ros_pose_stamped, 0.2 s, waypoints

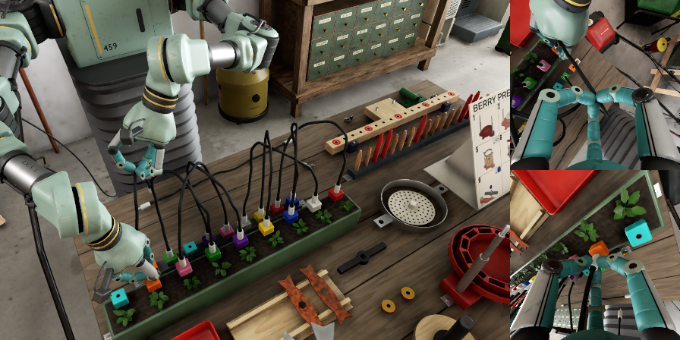R 657 -174 131, 3 27 -96, -90 -40 -14, 7, tips 0 -13 144, 9 5 143, -9 7 143. L 539 -124 289, 0 -47 -88, -30 -84 45, 3, tips 0 11 133, 6 -5 131, -7 -6 133. Base. Camera 1106 -185 802, -62 36 -70, 51 86 0
right_pose: {position: {x: 0.6572, y: -0.1737, z: 0.1311}, orientation: {x: -0.836, y: 0.532, z: 0.058, w: 0.122}}
right_gripper: {position: 0.0072}
right_thumb: {thumb_x: 0.0000, thumb_y: -0.0127, thumb_z: 0.1438}
right_index: {index_x: 0.0094, index_y: 0.0054, index_z: 0.1433}
right_middle: {middle_x: -0.0090, middle_y: 0.0068, middle_z: 0.1435}
left_pose: {position: {x: 0.5388, y: -0.1242, z: 0.2891}, orientation: {x: 0.959, y: -0.147, z: 0.039, w: 0.239}}
left_gripper: {position: 0.0026}
left_thumb: {thumb_x: 0.0000, thumb_y: 0.0106, thumb_z: 0.1326}
left_index: {index_x: 0.0061, index_y: -0.0048, index_z: 0.1312}
left_middle: {middle_x: -0.0070, middle_y: -0.0065, middle_z: 0.1329}
base: {forward: 0.0000, left: 0.0000, turn_left: 0.000}

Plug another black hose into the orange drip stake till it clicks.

right_pose: {position: {x: 0.6574, y: -0.1736, z: 0.1274}, orientation: {x: -0.836, y: 0.532, z: 0.058, w: 0.121}}
right_gripper: {position: 0.0227}
right_thumb: {thumb_x: 0.0000, thumb_y: 0.0115, thumb_z: 0.1276}
right_index: {index_x: -0.0196, index_y: -0.0117, index_z: 0.1174}
right_middle: {middle_x: 0.0205, middle_y: -0.0118, middle_z: 0.1166}
left_pose: {position: {x: 0.5393, y: -0.1247, z: 0.2817}, orientation: {x: 0.959, y: -0.147, z: 0.039, w: 0.239}}
left_gripper: {position: 0.0000}
left_thumb: {thumb_x: 0.0000, thumb_y: 0.0033, thumb_z: 0.1282}
left_index: {index_x: -0.0004, index_y: 0.0005, index_z: 0.1256}
left_middle: {middle_x: 0.0016, middle_y: 0.0005, middle_z: 0.1256}
base: {forward: 0.0000, left: -0.0002, turn_left: 0.000}
